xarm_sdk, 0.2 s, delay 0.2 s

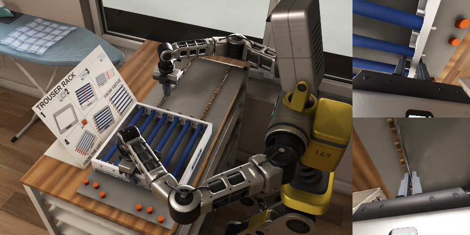R 581 -163 59, 0 0 -100, -100 1 0, 7. L 503 287 48, 0 0 -100, 0 100 0, 24. Base. Camera 67 906 1063, 29 -65 -70, -92 -39 -2
right.set_servo_cartesian([580.9, -163.5, 59.0, 179.8, 0.2, -90.6])
right.set_gripper_position(51)
left.set_servo_cartesian([503.5, 286.7, 47.9, -179.9, 0.1, 179.7])
left.set_gripper_position(185)
base.move(0.0, 0.0, 0.0)

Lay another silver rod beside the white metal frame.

right.set_servo_cartesian([581.9, -78.2, 58.9, 179.9, 0.3, -90.6])
right.set_gripper_position(0)
left.set_servo_cartesian([503.4, 286.9, 47.9, -180.0, 0.0, 179.6])
left.set_gripper_position(3)
base.move(0.0, -0.1, 0.0)
